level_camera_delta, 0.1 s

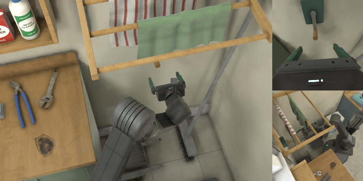R 71 1293 867, -21 34 92, 98 0 22, 110. Camera 2170, -3 85 53, 100 4 0

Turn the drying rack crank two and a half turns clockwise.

R499500501
